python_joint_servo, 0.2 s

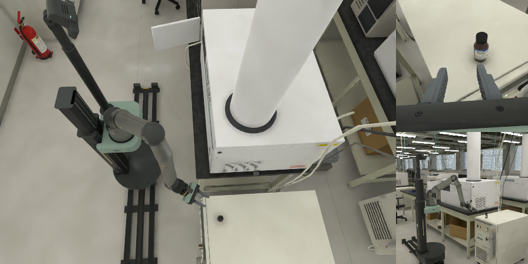R joints 39 51 -12 114 -28 -53 17, 513 -424 808, 80 -39 -46, -44 -90 0, 42. Torso joints 486. Base. Camera 432 -654 2174, 4 43 -90, 100 -5 2
arm.servo_j([0.678, 0.897, -0.204, 1.995, -0.490, -0.919, 0.295])
arm.gripper.move(0.042)
torso.move(0.486)
base.move(0.000, 0.000, 0.000)

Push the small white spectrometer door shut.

arm.servo_j([0.573, 0.769, -0.210, 2.162, -0.327, -0.845, 0.246])
arm.gripper.move(0.039)
